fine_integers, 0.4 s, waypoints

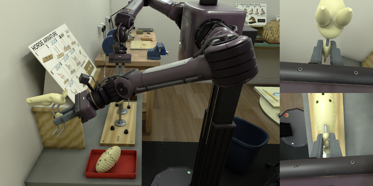R 425 -81 238, 2 37 -93, 100 -7 0, 12. L 611 351 294, 89 17 -42, 19 -98 0, 14. Base. Camera 390 921 705, -6 -87 -49, -100 6 2
42502,-8144,23756,-20888,-19495,-3978,1249,61136,35144,29378,-25471,-2437,-16366,1399,0,0,0

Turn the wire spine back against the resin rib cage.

42485,-8228,22671,-20841,-19468,-4128,3249,61130,35144,29409,-25464,-2440,-16376,12,8,5,2
